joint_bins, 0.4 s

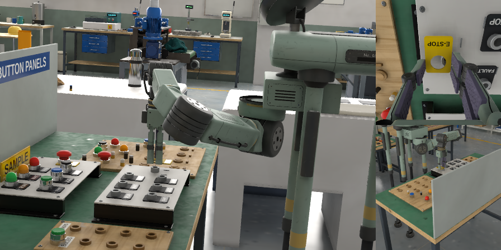R joints -65 102 66 135 64 97 105, 526 -31 82, 0 -1 -100, 0 100 -1, 43. Torso joints 619. Base. Camera 253 1642 532, 11 -97 -20, -99 -12 6

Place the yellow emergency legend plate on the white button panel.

119 125 130 129 132 128 137 72 127 128 128 128
